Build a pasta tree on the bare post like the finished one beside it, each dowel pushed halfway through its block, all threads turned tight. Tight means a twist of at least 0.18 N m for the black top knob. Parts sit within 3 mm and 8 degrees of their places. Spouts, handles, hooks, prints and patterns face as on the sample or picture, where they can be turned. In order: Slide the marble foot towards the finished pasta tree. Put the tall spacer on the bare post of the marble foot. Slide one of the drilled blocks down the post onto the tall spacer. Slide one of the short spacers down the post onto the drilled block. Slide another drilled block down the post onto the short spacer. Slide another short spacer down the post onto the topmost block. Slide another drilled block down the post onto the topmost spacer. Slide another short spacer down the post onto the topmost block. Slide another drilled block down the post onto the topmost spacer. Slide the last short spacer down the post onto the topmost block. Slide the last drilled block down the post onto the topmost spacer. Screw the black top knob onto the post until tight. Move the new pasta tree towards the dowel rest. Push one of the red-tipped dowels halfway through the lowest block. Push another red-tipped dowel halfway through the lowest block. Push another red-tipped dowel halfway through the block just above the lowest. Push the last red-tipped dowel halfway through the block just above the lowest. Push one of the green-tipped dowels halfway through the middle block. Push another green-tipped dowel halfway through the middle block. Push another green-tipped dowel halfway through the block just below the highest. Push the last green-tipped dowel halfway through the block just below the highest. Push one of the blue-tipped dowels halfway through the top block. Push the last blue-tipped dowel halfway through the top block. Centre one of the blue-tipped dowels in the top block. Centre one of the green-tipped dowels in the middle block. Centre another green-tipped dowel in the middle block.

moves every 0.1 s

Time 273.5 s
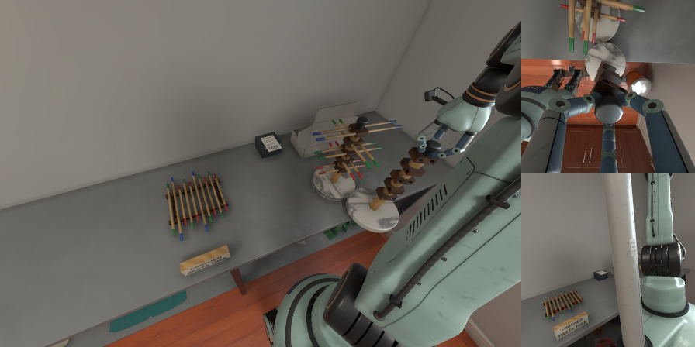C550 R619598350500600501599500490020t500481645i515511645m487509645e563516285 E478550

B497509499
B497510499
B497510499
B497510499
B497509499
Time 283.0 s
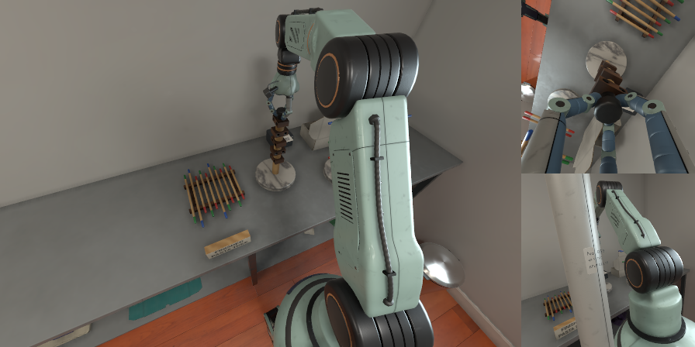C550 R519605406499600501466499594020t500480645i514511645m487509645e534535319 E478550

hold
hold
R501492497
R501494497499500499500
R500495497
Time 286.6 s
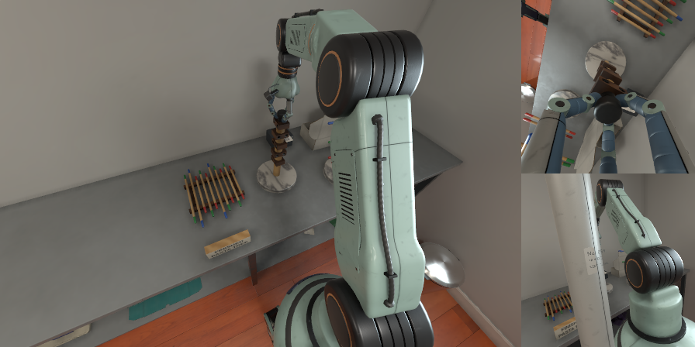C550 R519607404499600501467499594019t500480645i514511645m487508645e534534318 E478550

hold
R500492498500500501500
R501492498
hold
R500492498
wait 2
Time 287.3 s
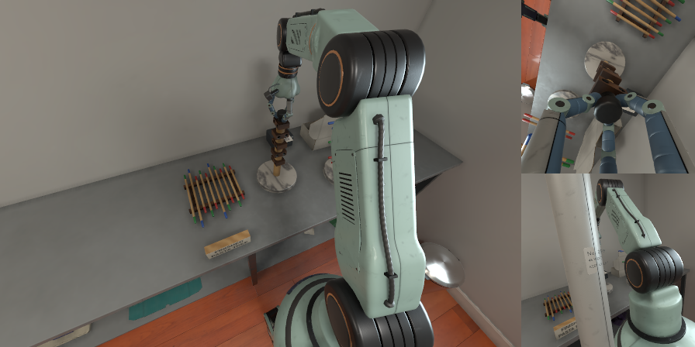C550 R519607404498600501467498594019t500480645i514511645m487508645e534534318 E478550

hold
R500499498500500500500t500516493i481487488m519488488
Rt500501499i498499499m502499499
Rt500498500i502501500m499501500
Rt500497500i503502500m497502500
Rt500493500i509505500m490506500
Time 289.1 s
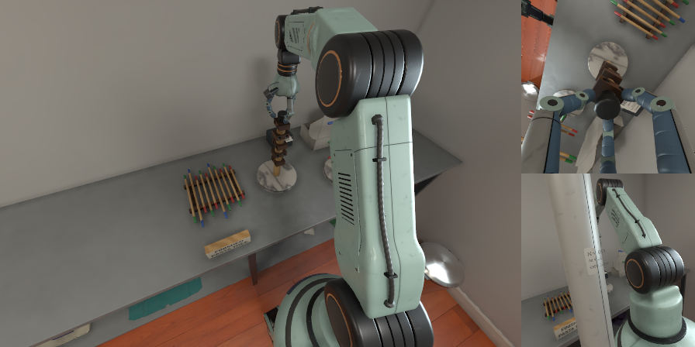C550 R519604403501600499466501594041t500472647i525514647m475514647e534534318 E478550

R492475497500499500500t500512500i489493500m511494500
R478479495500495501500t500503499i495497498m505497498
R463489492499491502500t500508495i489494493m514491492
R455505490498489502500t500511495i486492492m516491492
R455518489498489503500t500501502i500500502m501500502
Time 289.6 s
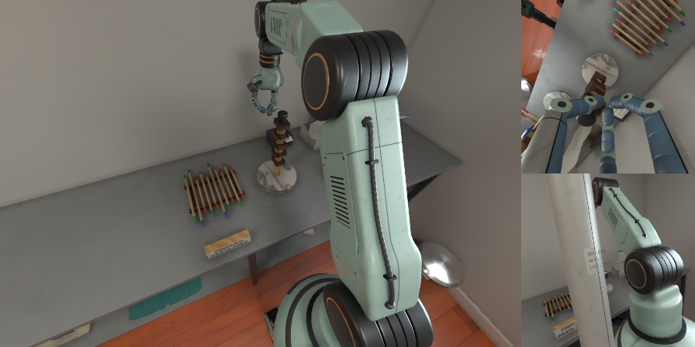C550 R503599399499600498453501588005t500487643i508505641m492505641e529534317 E478550

R459527488499489503500t500498504
R462532487499489503500t500503499i496498499m504497499
R465536487499490503500t500499501i503502502m497501502
R466538487499491503500t500498501
R468539487500491503500
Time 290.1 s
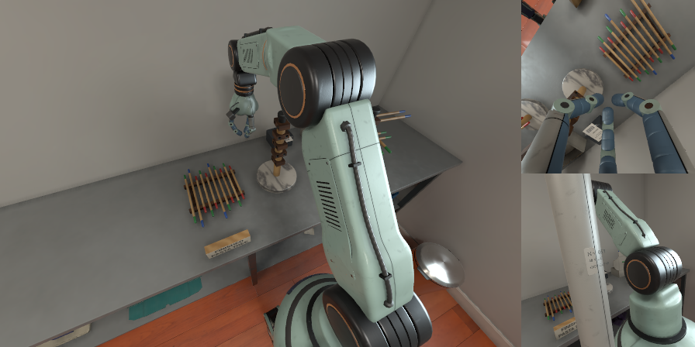C550 R483618392495600495437500578016t500483646i514508646m487507646e521536317 E478550

R470539487500492503500i502501501
R471540487500493502500m499501500
R471541487500494502500
R470542487500494502500
R471542487500494502500
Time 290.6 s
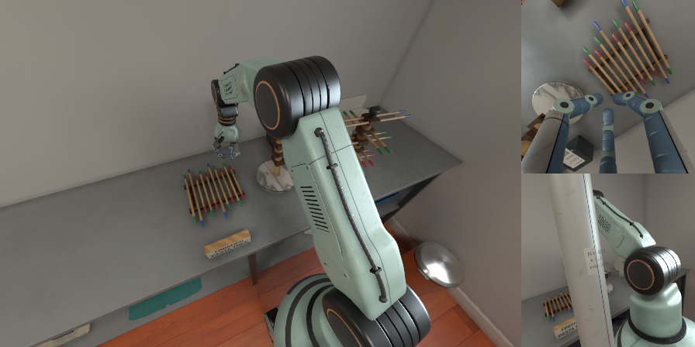C550 R466641385492599494428498569018t500483647i515509647m485509647e512542319 E478550

R471541488500495502500
R471540488500496502500
R471541488500496501500
R471542488500497501500
R471542489500497502500
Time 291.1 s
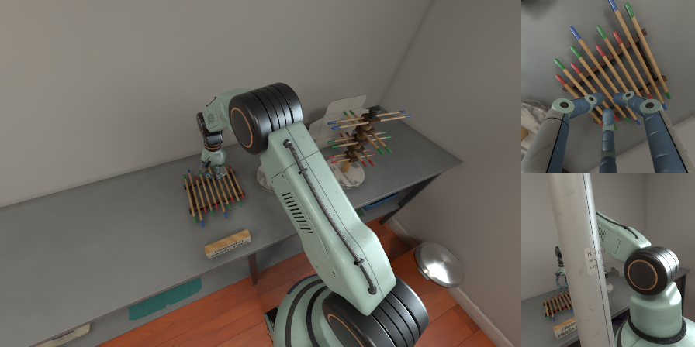C550 R451664378490599493423497564018t500483647i515509647m485509647e501554323 E478550

R472542489500497502500
R473541490500497501500
R473539490500497501500
R479531493
R487520495501499501500
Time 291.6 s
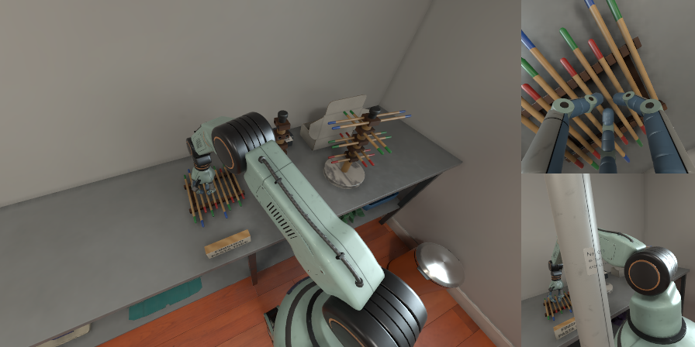C550 R438683373489599492420496560018t500483647i515509647m485509647e491569325 E478550

R493510498
R497504499
hold
hold
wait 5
R500501500
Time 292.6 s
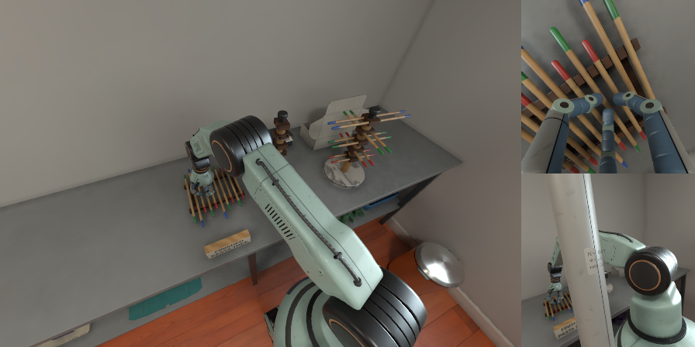C550 R436685373489599493420495559018t500483647i515509647m485509647e489571325 E478550

hold
hold
hold
R495501500500500502500
R491503500501499503500
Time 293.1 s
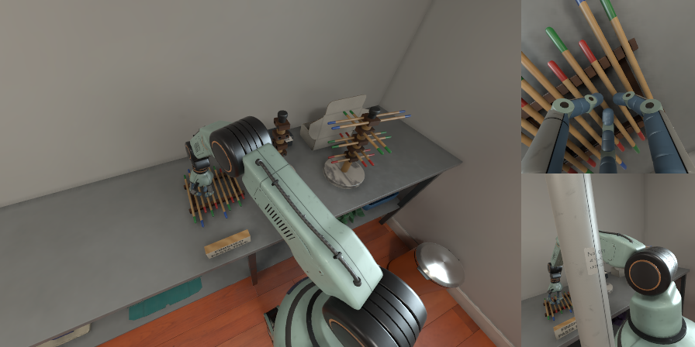C550 R435686373487599493420494559018t500483647i515509647m485508647e489572325 E478550

R492506500
R495510499
R497512500
R498510500
R500507499
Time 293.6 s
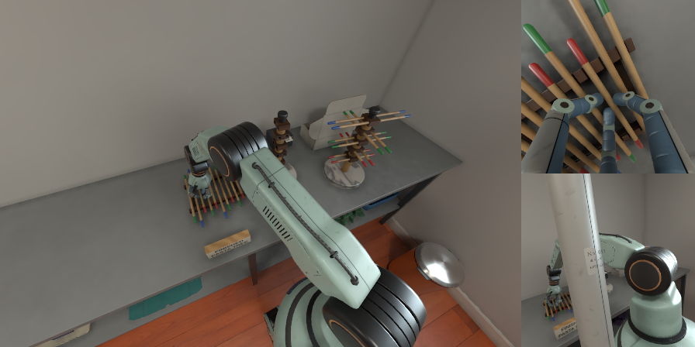C550 R432690373486599494419492559016t500483646i514508646m488509646e487575325 E478550

Rm497499501
R501504500t500505500m502497501
hold
Rt500505500
Rt500505500m503496500
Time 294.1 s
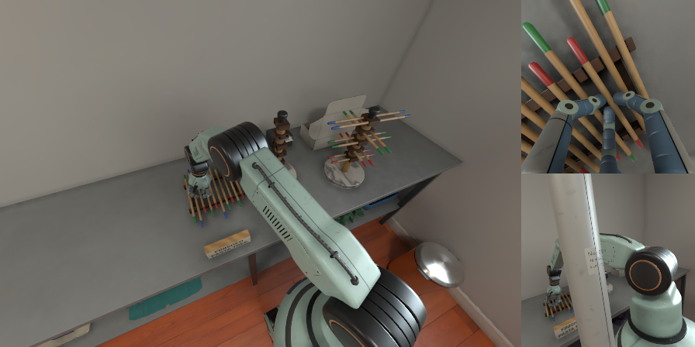C550 R432690373486599494419492558012t500488647i515508647m489508647e487575325 E478550

Rt500505500m504496500
Rt500500499
Rt500499499m505495499
Rm506495499
Rt500505498i496498498m505495496
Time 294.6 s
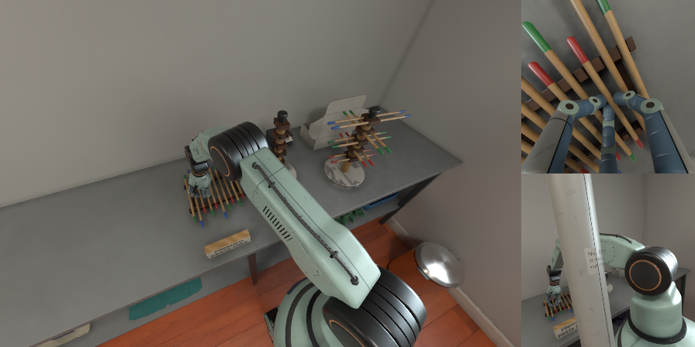C550 R432690373486599494419492558010t500489646i515508647m492506649e487575325 E478550

Rt500508497i492496496m509494493
Rt500508497i491496496m509494493
Rm508496495
Rt500505498m507497496
Ri492495496m507498497
hold
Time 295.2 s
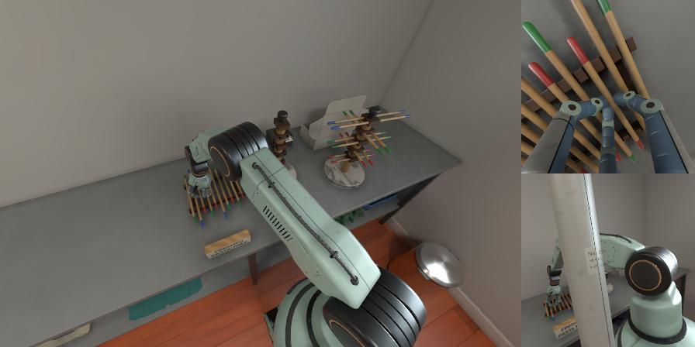C550 R432690373486599494419492558006t500492646i515508646m493504646e487576325 E478550

R500498499t500504498i493495497m506499497
R500490499499501500500i493496497m506500497
R501481500499504500500t500503499i493496497m505500498
R505477502498509498500i493497497m505497497
R508477504497513497500
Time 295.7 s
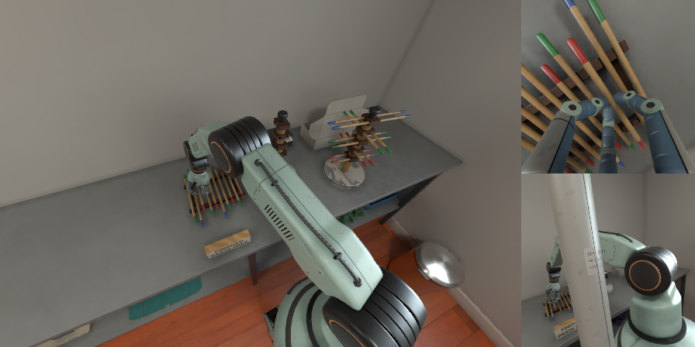C550 R433683373486599493423494564006t500492646i516509647m493504646e489571324 E478550

R511480505497516496500i494497497m504497497
R515481506497517496500
R520481507496518496500m504498498
R523481508496519496500
R525484509497518496500t500502499m504499498
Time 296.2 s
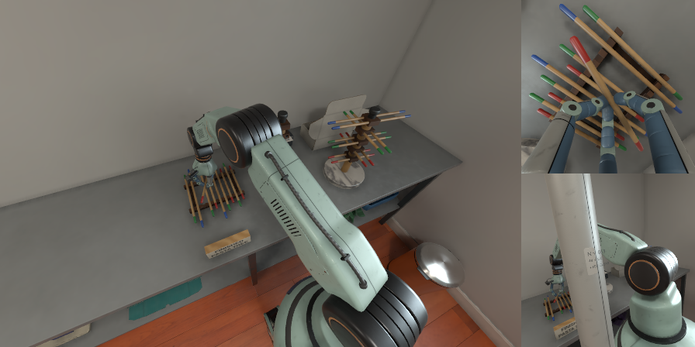C550 R443673376491599491448503585006t500492646i515509647m493504646e494564324 E478550

R524486509498518496500
R522489508497518495500i495496498
R520492506497518495500
R518494506498518495500
R516495506498518495500
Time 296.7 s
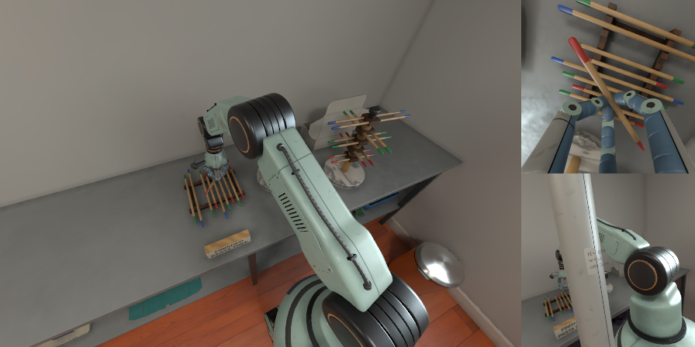C550 R454667380496599489481510598007t500492646i516509647m493504646e500560326 E478550

R516495506498518495500
R516496506498518495500
R516497506499517495500
R516498505499517495500
R517497506499518495500
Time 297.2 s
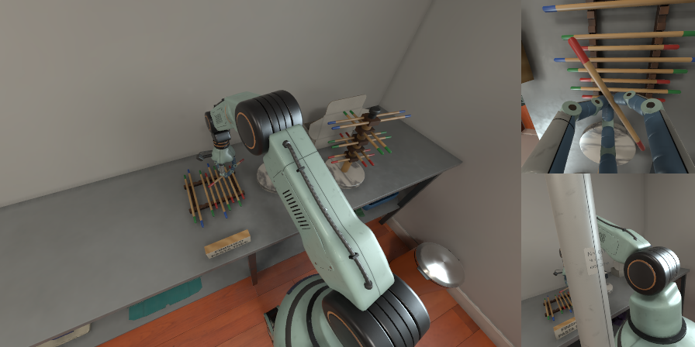C550 R463665383501599487515513598007t500492646i516509647m493504646e503559328 E478550

R519498507499518495500
R520499507499518495500
R521499507499518495500
R522499507499518495500
R520499506500516495500
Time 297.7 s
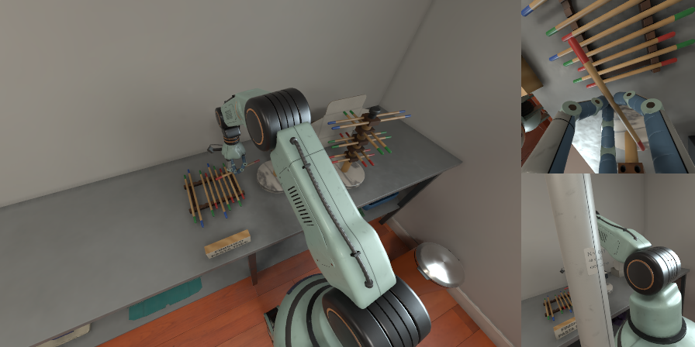C550 R475664387505599484549512587007t500492646i516509647m493504646e507559330 E478550

R515499505500513496500
R509499503500508497500
R505500502500504498500
R502500501
hold
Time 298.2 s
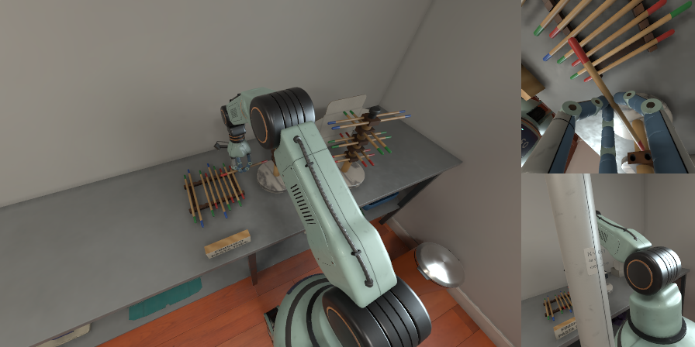C550 R479663389507598484561509579007t500492646i516509647m493504646e509559331 E478550

hold
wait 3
R503499501500500501500
R507498503
R510497504500500502500
R511497505
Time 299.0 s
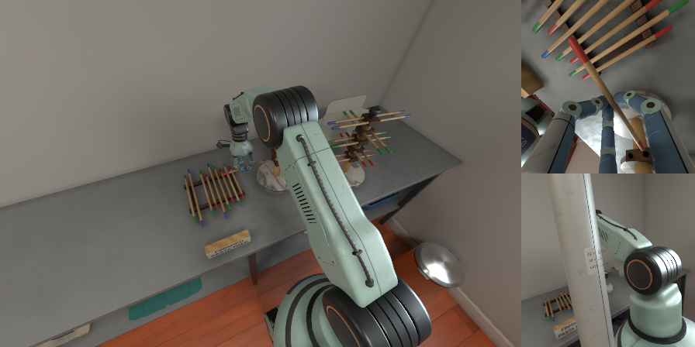C550 R482663390505599484560510579007t500492646i516509647m493504646e511558331 E478550

R511498505499501502500
R509499504
R509500503500500500500
R510500504
R512500505
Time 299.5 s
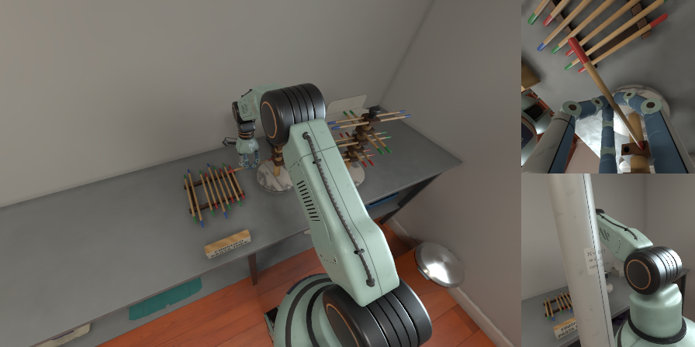C550 R487662392504598483561511579007t500492646i516509647m493504646e514558333 E478550

R513500505
R510500504
hold
hold
R500500500
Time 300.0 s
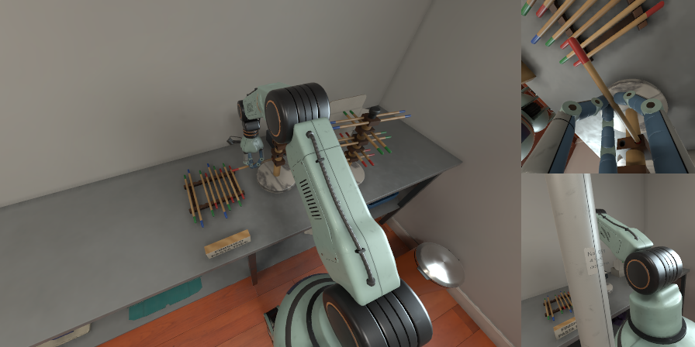C550 R491662394504598483561511579007t500492646i516509647m493504646e516558334 E478550

hold
R504500502
R512500505
R517500507
R519500508
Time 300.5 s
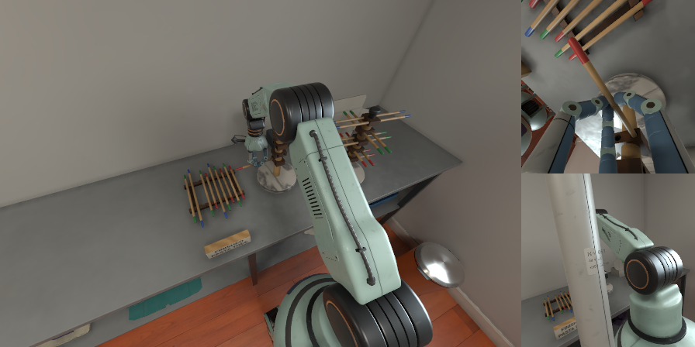C550 R497662396504598483561511579007t500492646i516509647m493504646e518558334 E478550

R514500507
R506500503
hold
hold
hold
Rt500501499i494497498m503499499
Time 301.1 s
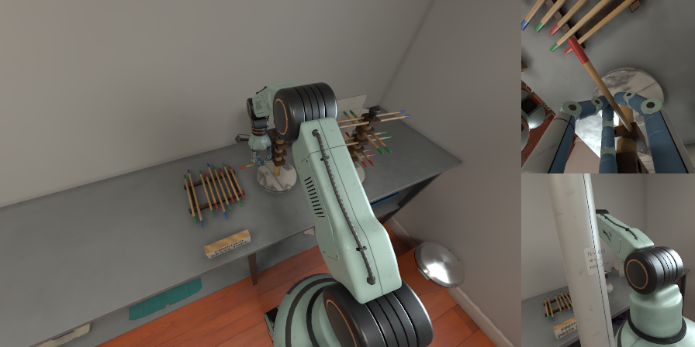C550 R499662397504598483561511579007t500492646i516509647m493504646e520559335 E478550

Rt500497500i496498499m498501500
Rt500492500i499500499m493504500
Rt500491501m492505501
Rt500492501m492505501
Rm496503500
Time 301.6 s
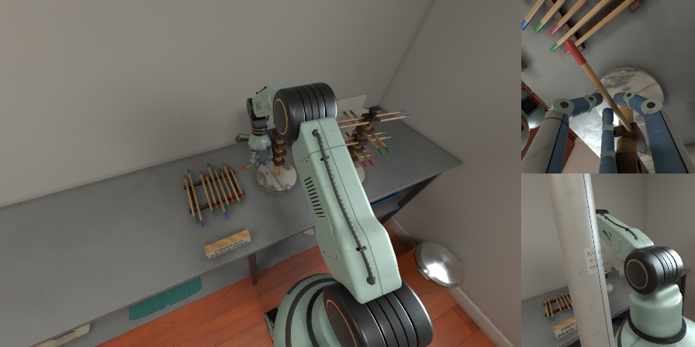C550 R499662397504598483561511579019t500482647i515509646m485508647e520559335 E478550

Rt500499500m499501500
hold
hold
R495492499500501500500i500500501
R489485498500503499500
R481489494501509498500
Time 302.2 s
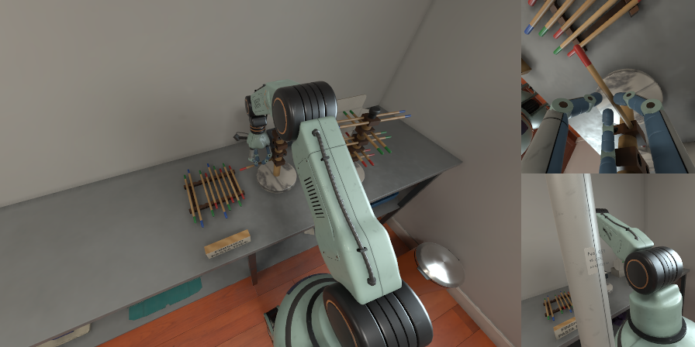C550 R497659397504598483562511577020t500481647i515509647m484509647e519557334 E478550

R473498489501515497500
R470502487501518496500
R469502487501518495500
R470502487502518496500
R472504488502517496500
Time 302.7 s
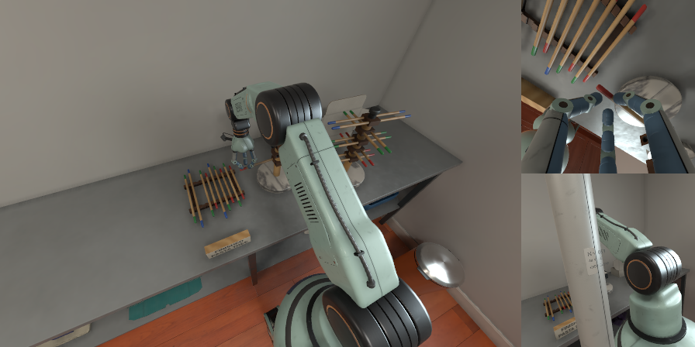C550 R482659390506599484584503554020t500481647i515509647m484509647e511557330 E478550

R480511490501512497500
R489517493500507499500
R501512498
R512504504
R518500508
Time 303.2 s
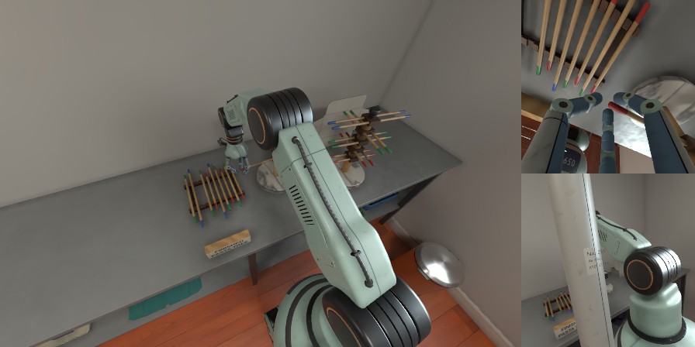C550 R478664388507599484590500543020t500481647i515509647m484509647e508559331 E478550

R520499510
R523498512
R525498512
R524498511
R521498510
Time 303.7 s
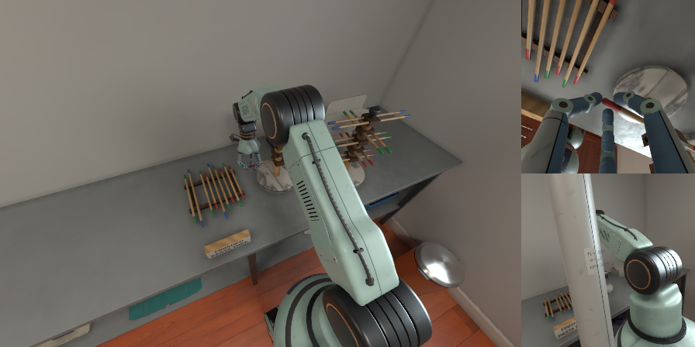C550 R490663394507599484590501543020t500481647i515509647m484509647e515559333 E478550

R515498508
R510499505
hold
hold
hold
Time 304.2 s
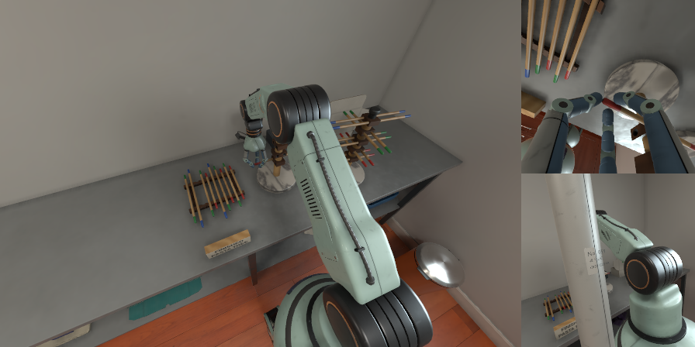C550 R495663396507599484590501544020t500481647i515509647m484509647e517559335 E478550

hold
R497491500t500499500i502501500m498501500
R492483500t500501500i500500499m501500500
R479483498501500501500
R466490495501501502500i499499500
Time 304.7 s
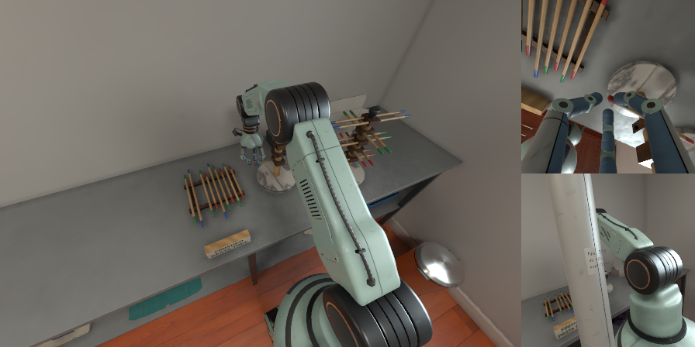C550 R490658396506599485590501544020t500482647i515509646m484509647e515557333 E478550

R457501492501501502500
R453513489501501503500
R454522488502501504500
R457527488502501505500
R458530489502501505500
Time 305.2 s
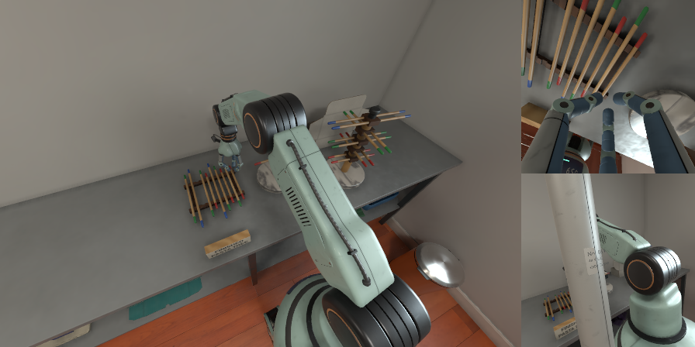C550 R467665390500599487591505542019t500482647i515508647m485509647e504563331 E478550

R458530490503502506500
R459530489503502507500
R462529489503502507500
R470523492503501506500
R480515495503501505500
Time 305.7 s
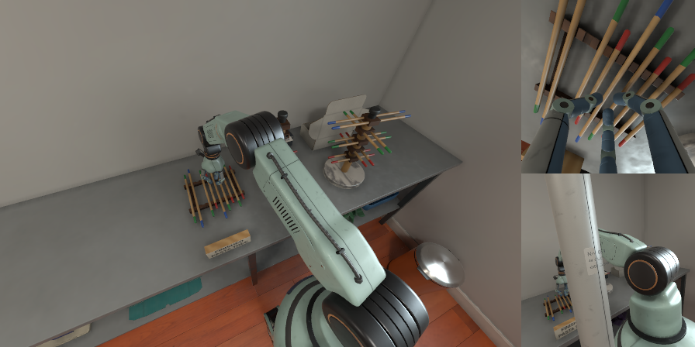C550 R446680385490599492591513540019t500482647i515508647m485509647e495572330 E478550

R490508497502501504500
R496503499
hold
hold
R500500500
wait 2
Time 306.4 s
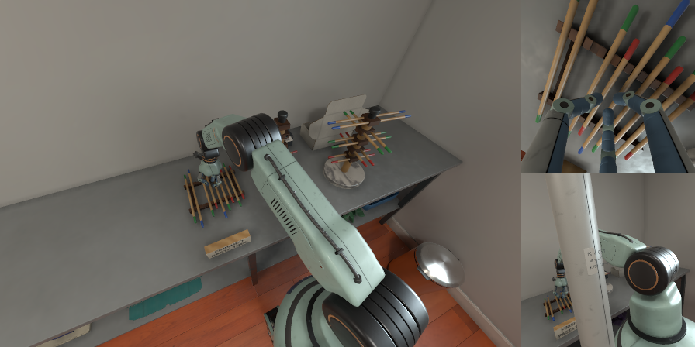C550 R443683384486599494591515539019t500482647i515508647m485509647e494573329 E478550

R499506500499499500500
R497511500
R497513500500499501500
R497513500
R498512500500500500500
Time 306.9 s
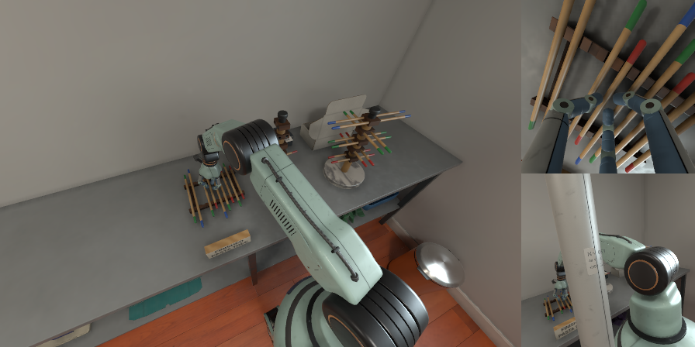C550 R441688384485599493590516541018t500482647i515508647m485508646e493577330 E478550

R499511499
R500508499i500501500
Ri500503500
Rt500506500i496500501m503500501
Ri496500501
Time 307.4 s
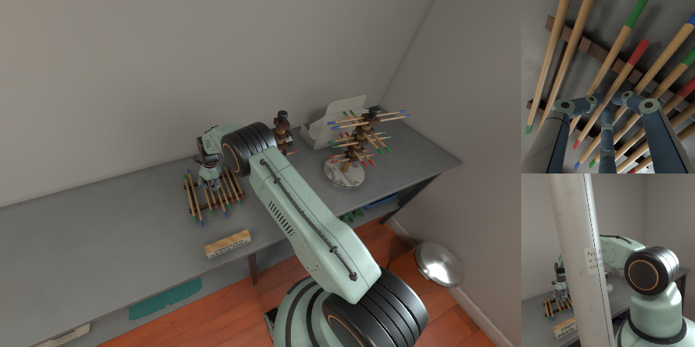C550 R441690384486599494590515541015t500484648i514506647m487506646e493579331 E478550

Rt500500499m504500501
Ri494499500m505499500
Ri493498500m506499500
Ri493498499m507498499
Rt500501500i492497499m507498499
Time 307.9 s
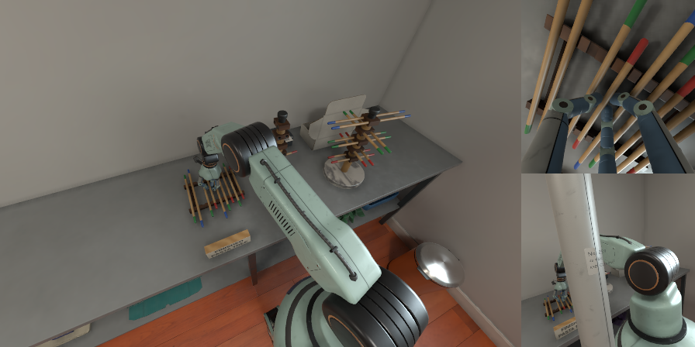C550 R441690384486599494590515540012t500482647i511504648m489504648e493579331 E478550

Rm508498499
Rt500504498i492497495m507498496
Rt500508496i488495492m511496493
hold
Rm508496495
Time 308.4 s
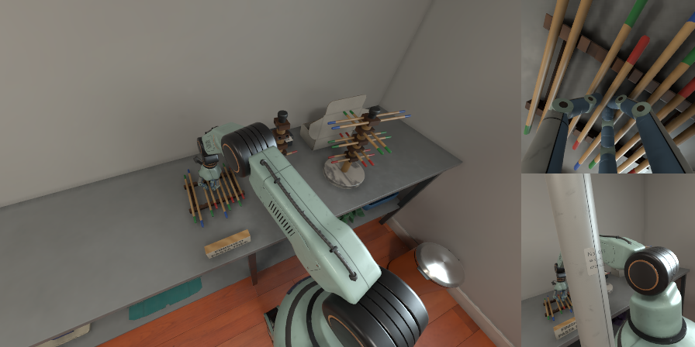C550 R441690384486599493590515540004t500482646i505503646m494503646e493579331 E478550

hold
Ri492496496
hold
R500497500t500506498i493496497m507497497
R501488500500499500500i494497497m506497497
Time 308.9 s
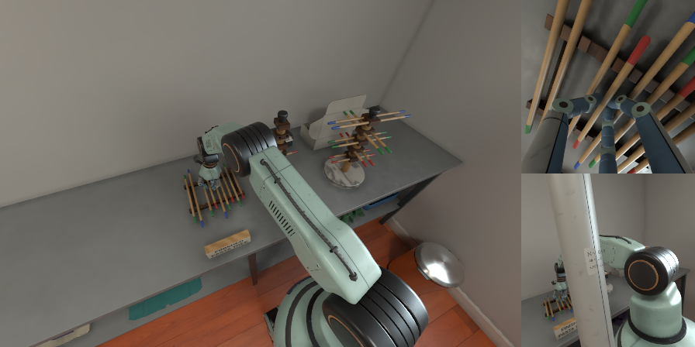C550 R441689384486599493590516541005t500483646i505503647m493503646e493579330 E478550

R502480500501496500500t500505498m506497497
R505477499502492500500
R509478499504488500500i495497497m505497497
R513481499505484500500
R515483499505482500500
